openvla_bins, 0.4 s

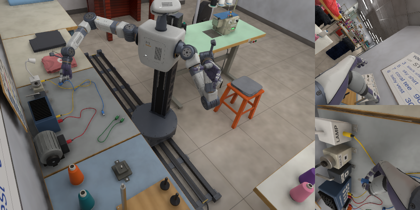R -651 -150 1441, 4 80 -60, -23 59 78, 2, tips 16 35 124, 16 59 125, 7 45 63, -10 42 57, -22 41 52. L 220 -137 982, -65 40 -65, -74 -52 42, 96, tips 15 12 123, 21 -106 124, 4 -106 125, -13 -107 122, -28 -104 102. Base. Camera 1851, 8 -70 -71

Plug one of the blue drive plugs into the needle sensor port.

100 126 138 110 179 125 0 128 128 128 128 128 128 128 128 128 128 128 128 128 128 128 128 128 128 128 128 128 255 128 128 128 128 128 128 128 128 128 128 128 128 128 128 128 128 128 128
